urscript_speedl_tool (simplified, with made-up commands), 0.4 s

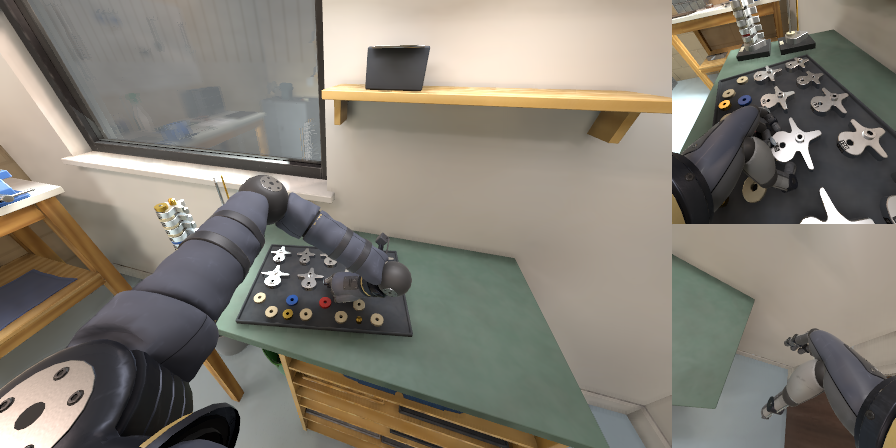R 545 275 132, 0 100 0, 51 0 86, 96, tips 15 -12 123, 21 106 124, 4 106 125, -13 107 122, -28 104 102. L 28 543 425, 4 89 45, 100 0 -8, 34, tips 15 -13 112, 15 -80 112, 6 -44 74, -10 -40 66, -22 -39 60. Base. Head 30 36. Camera 554, 0 59 81, 100 0 0

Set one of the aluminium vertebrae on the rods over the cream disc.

right: speedl(in_tool([0.000, 0.000, 0.000, 0.00, 0.00, 0.00]), a=5)
right: rq_move(0)
right: set_thumb([0.000, 0.000, 0.000])
right: set_index([0.000, 0.000, 0.000])
right: set_middle([0.000, 0.000, 0.000])
right: set_ring([0.000, 0.000, 0.000])
right: set_little([0.000, 0.000, 0.000])
left: speedl(in_tool([-0.001, 0.000, 0.006, 0.00, 0.00, 0.00]), a=5)
left: rq_move(216)
left: set_thumb([0.002, -0.026, 0.001])
left: set_index([0.003, 0.026, 0.002])
left: set_middle([0.000, 0.000, -0.009])
left: set_ring([0.000, 0.000, -0.008])
left: set_little([0.002, -0.001, -0.008])
set_base([0.000, 0.000, 0.000])
set_head([0.00, 0.00])
